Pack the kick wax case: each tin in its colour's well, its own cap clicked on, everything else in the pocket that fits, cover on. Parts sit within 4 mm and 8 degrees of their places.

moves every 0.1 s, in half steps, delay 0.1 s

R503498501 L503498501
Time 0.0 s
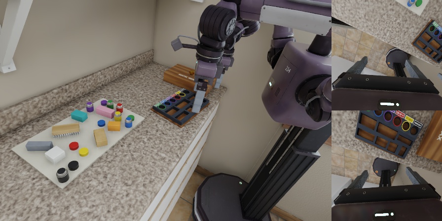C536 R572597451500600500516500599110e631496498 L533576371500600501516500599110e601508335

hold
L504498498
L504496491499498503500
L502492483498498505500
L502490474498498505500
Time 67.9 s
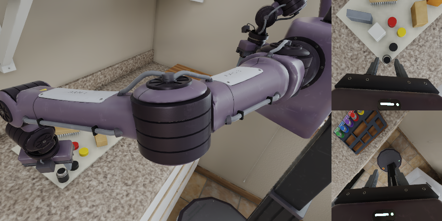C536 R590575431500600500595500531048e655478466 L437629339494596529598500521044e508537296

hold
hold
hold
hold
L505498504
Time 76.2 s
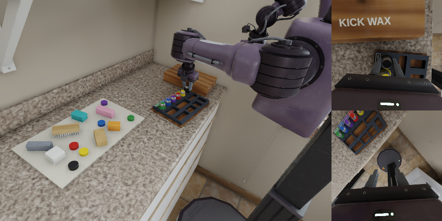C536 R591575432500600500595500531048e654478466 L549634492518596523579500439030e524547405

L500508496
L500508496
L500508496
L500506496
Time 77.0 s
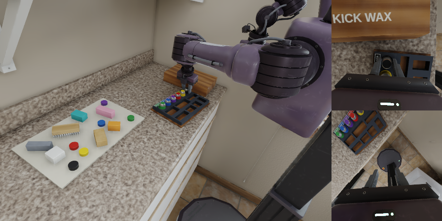C536 R591575432500600500595500531048e654478466 L549638492518596523579500439030e525550405

L500500496500500500510
L500500496500500500508
hold
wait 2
L501498497
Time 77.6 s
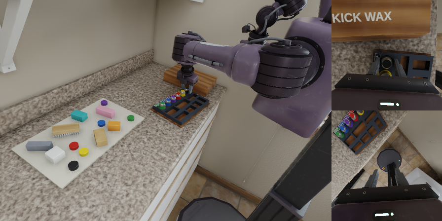C536 R591576432500600500595500531048e654478466 L549638492518596523579500439038e525550405

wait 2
L501476497
L496454493e489470501
L474446471498500501500
L449450445496500502500
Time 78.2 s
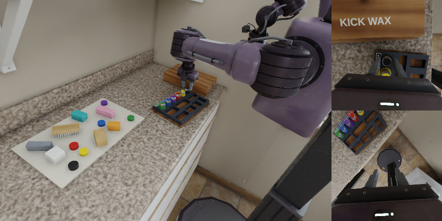C536 R591575432500600500595500531048e654478466 L548632491518596523579500439038e524546405

L431466428496500505500
L423484418492500506500
L423496418491500505500
L423498423491500505503
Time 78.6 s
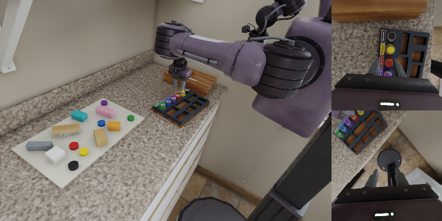C536 R591575431500600500595500531048e654478466 L532626476514597519579500439038e510541393

L424500420492500506500e461484446
L424500420492500506500
L423498418490500507500
L423498418490500507504
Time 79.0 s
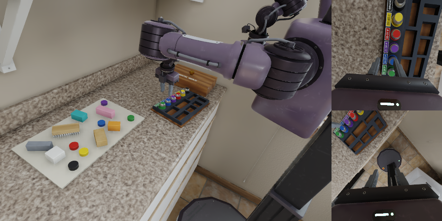C536 R591575431500600500595500531048e655478466 L515626459510599513579500439041e500539380

L424500420491502505500
L422500421491500505500e479484452
L423500423492500506500e486472456
L425498422492500506500e489474458
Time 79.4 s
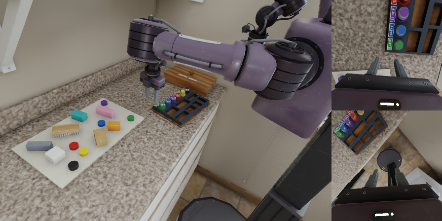C536 R591575431500600500595500531048e655478466 L497626441505600506579500439042e495536367

L427502421492500506503e491486457
Re496502502 L432506425492500506500
L449510445494500505500
L468514469
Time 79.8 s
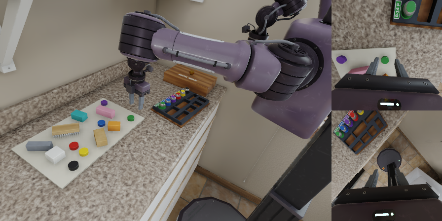C536 R591575431500600500595500531048e655478466 L481627425501600501579500439045e492531356

L489514483
L498504496
hold
hold
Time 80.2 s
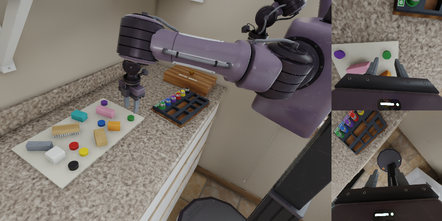C536 R591575431500600500595500531048e654478466 L478630422500600500579500439045e492532354

hold
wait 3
L504498500
L505498502
hold
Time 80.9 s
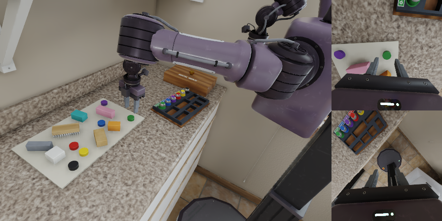C536 R591575431500600500595500531048e654478466 L478630422500600500579500439045e492532354

hold
hold
L502512499
L501528497
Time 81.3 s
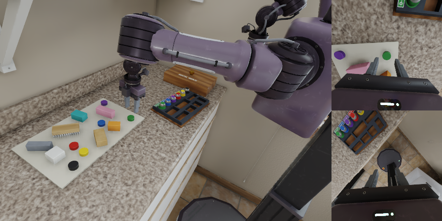C536 R591575431500600500595500531048e654478466 L478630422500600500579500439045e492532354

L503542496
L504550498
L502542499
L502528499
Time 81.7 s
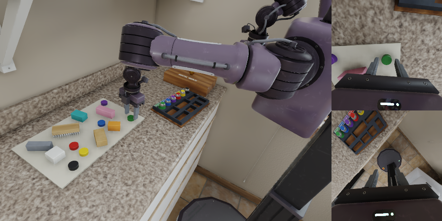C536 R591575431500600500595500531048e654478466 L478640422500600500579500439045e492536356

L504514498
hold
hold
L502498499500500500460
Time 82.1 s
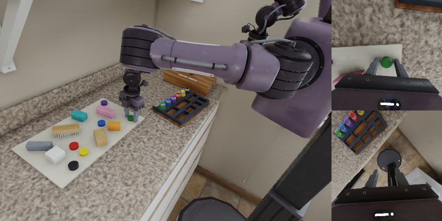C536 R591575431500600500595500531048e654478466 L478643422500600500579500439045e493539357

L502498499500500500460
L502498499500500500460
hold
L504498498500500500460
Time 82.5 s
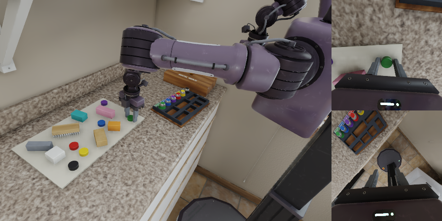C536 R591575431500600500595500531048e654478466 L478643422500600500579500439033e493539357

hold
hold
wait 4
L502476499
L505452502
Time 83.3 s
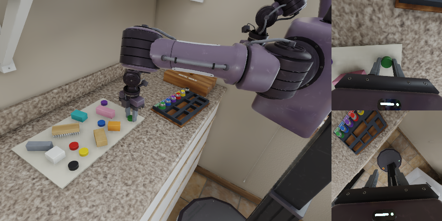C536 R591575431500600500595500531048e654478466 L478643422500600500579500439031e493539357

L519430510
L537422523
L562440540
L582466557e514472556
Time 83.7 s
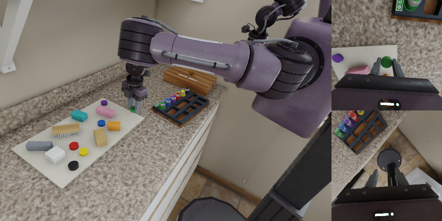C536 R591575431500600500595500531048e654478466 L482629424500600501579500439031e492533356

Re498500501 L589484562e519476571
L589494562e520494569
L590506559
L582514554
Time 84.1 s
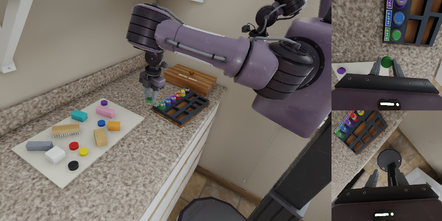C536 R591575432500600500595500531048e654478466 L500625438500600500579500439031e496529368

L556520538
L533526519
L514516506
L504506498
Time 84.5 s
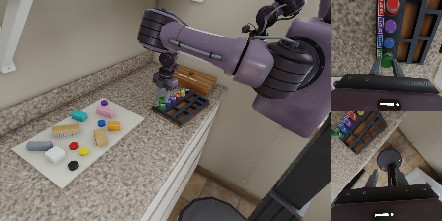C536 R591576432500600500595500531048e654478466 L513629447500600500579500439031e500533379

L499500498
hold
hold
hold
L501502497
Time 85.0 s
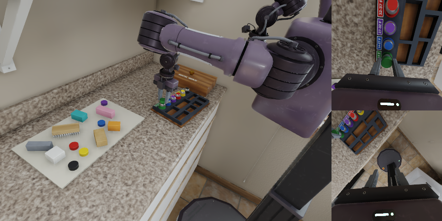C536 R591575431500600500595500531048e654478466 L514630447500600500579500439031e500534379

L501506497
L501508497
L501508497
L501508497
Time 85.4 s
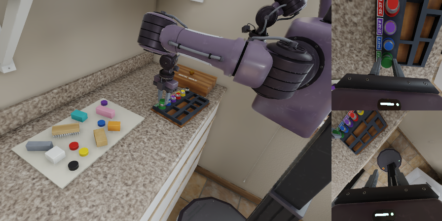C536 R591575431500600500595500531048e654478466 L513632447500600500579500439031e500534379

L504508498
L504508498
L502508499
L502508499
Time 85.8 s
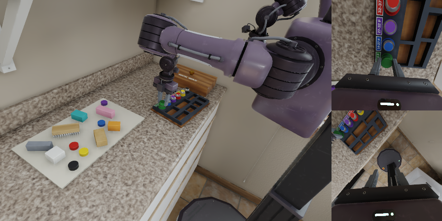C536 R591575431500600500595500531048e654478466 L514634447500600500579500439031e500535380

L501508497
L501512497
L501516497
hold
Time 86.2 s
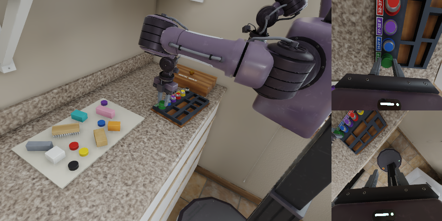C536 R591575431500600500595500531048e654478466 L514634447500600500579500439031e500536380

hold
L501510497
L501506497
L501502497
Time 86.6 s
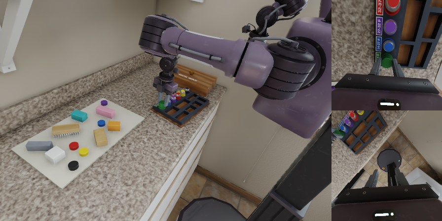C536 R591576431500600500595500531048e654478466 L514634447500600500579500439031e501536380

L501498497
hold
hold
hold
hold
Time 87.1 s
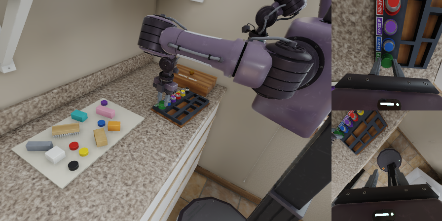C536 R591575431500600500595500531048e654478466 L513634447500600500579500439031e500536380

hold
L503498496
hold
L501498497
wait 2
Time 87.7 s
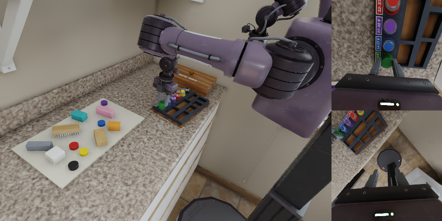C536 R591575431500600500595500531048e654478466 L513634446500600500579500439031e500536380

L501498497500500500510
L501498497500500500507
hold
hold
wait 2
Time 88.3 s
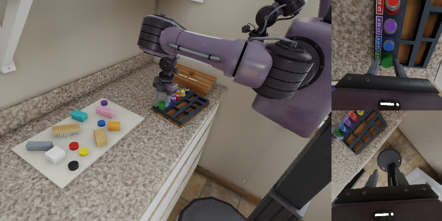C536 R591575431500600500595500531048e654478466 L513634446500600500579500439041e500536379

hold
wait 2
L504478498
L501456497e498474496
L485434490500502500500e496452488
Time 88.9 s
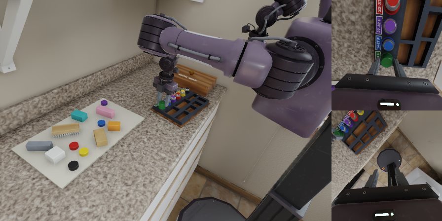C536 R591575431500600500595500531048e654478466 L514633446500600500579500439038e500535379

L470426477498504501500e496438479
L446444465500508500500e489454463
L423472452500514500503
L412492444500514500500
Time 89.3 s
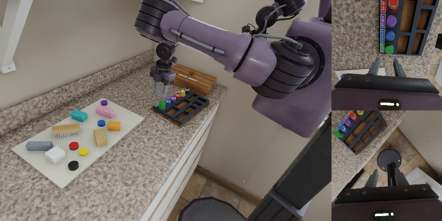C536 R591576431500600500595500531048e654478466 L506619442500600500577500436038e498524373

L411506443500514500500
L412510444500514500500
L413510446500514500500e492498468
L416508447500514500500
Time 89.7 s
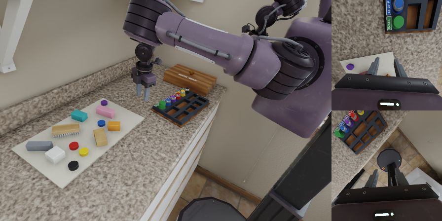C536 R591575431500600500595500531048e654478466 L486619430500600500569500428041e494524361

L416508447499514503503
L415510445499514503500
L413512446500514500500
L414516448500514500500
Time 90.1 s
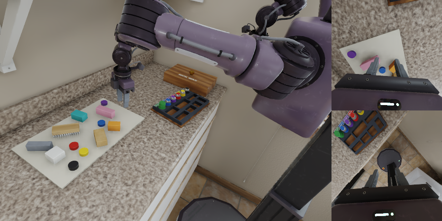C536 R591575431500600500595500531048e654478466 L466622418500600500560500420044e493524354

L423520452501512502500
L450526465e498530510
L476528481501502502500e499534507
Re500504500 L494518492e500524509
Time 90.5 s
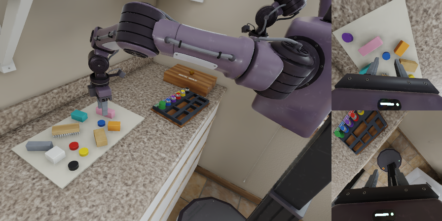C536 R590575431500600500595500531048e654477466 L449627408501600500554500416044e492528354

L501504497e499512507
Re493494504 Le500506509
hold
hold
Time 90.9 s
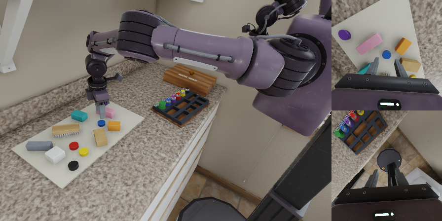C536 R591576431500600500595500531048e654477467 L448629407500600500553500415044e492531353

L504494503500500500500
L504498500
hold
hold
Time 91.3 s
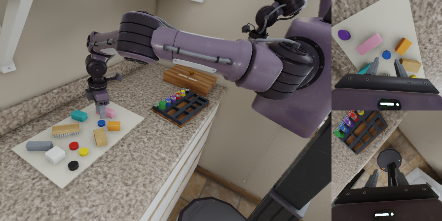C536 R591575431500600500595500531048e654478466 L448630408500600500553500415044e492531354

hold
L504496500
hold
hold
L504498500
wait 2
L504512498
L504526498
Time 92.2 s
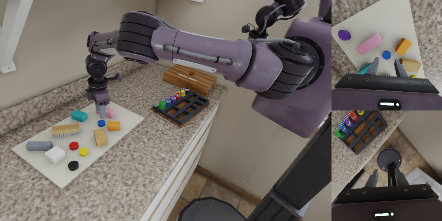C536 R591575431500600500595500531048e654478466 L448629408500600500553500415044e492531354

L502542499
L502550499
L502542499
L504528500
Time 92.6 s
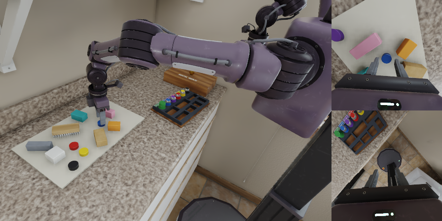C536 R591575431500600500595500531048e654478466 L448639407500600500553500415044e492536356

L504512500
hold
hold
L504498498500500500460
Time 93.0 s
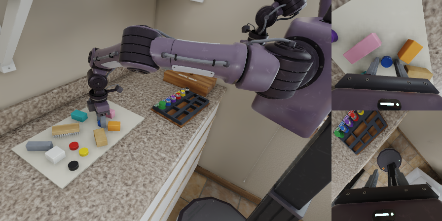C536 R591575431500600500595500531048e654478466 L448643408500600500553500415044e493538357

L504498498500500500460
L504498500500500500460
hold
L504496500501500502468
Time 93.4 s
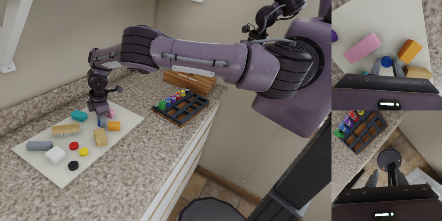C536 R591575431500600500595500531048e654478466 L448643408500600500553500415032e493539357

L504496498
hold
hold
hold
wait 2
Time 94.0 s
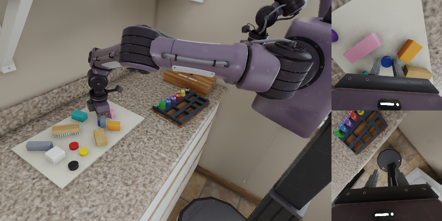C536 R591575431500600500595500531048e654478466 L448643407500600501553501415031e492538356

L504478500
L504454500
L512428505498498501500
L528416515497496499500
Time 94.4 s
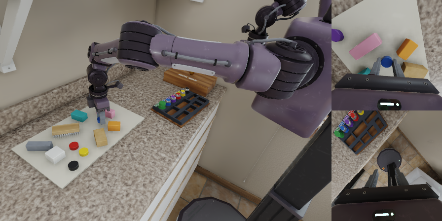C536 R590575431500600500595500531048e654478466 L448636408500600500554501416031e492536355

L552430531499492498500
L577456548500490500500
L588480556500488500500e504486521
L589494557500488500500
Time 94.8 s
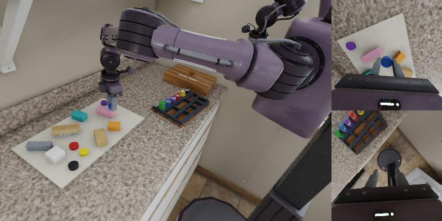C536 R591575431500600500595500531048e654478466 L461623416499600500559500419031e492529352

L591500558499488498500
L591500558499488498500
L591500556500488500500
L591500556500488500500e513496550
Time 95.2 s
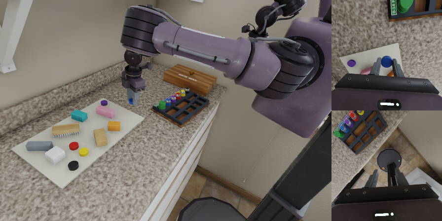C536 R591575431500600500595500531048e654478466 L481623429500600499566500425031e493529360

L591502556502488499500e519492562
L589502557500488500500e522498563
L589502557500488500500e524508562
L589502557500488500500e530506566
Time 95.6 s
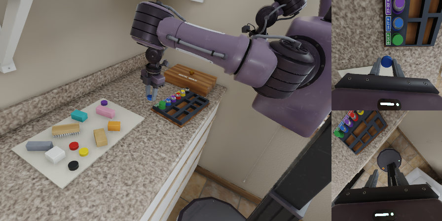C536 R591576431500600500595500531048e654477466 L500624442500600499573500432031e497528371

L588508556502488499500e535500567
L581514550502490499500e538502564
L556520534500494500500
L529526516
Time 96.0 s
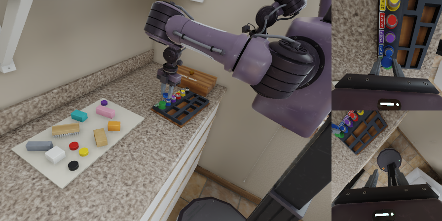C536 R591576431500600500595500531048e654478466 L518627454500600500578500438031e504529385

L509518504
L503506496502500499500
hold
L501498497
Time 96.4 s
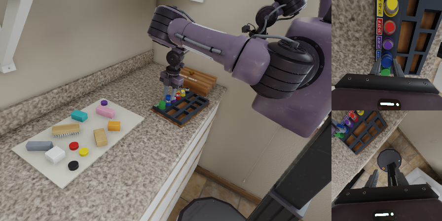C536 R591575432500600500595500531048e654478466 L521630455500600500579500439031e506531389

hold
hold
hold
hold
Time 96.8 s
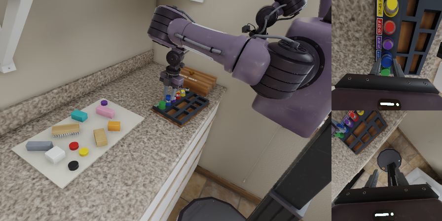C536 R591575431500600500595500531048e654478466 L521630455500600500579500438031e506531389

hold
hold
L500498496
hold
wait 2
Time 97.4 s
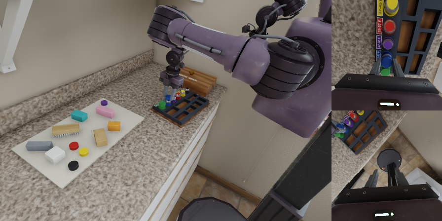C536 R591575431500600500595500531048e654478466 L520630455500600500579500438031e506531388

L499502498
L499506498
L501508497
L501508497
L501508497
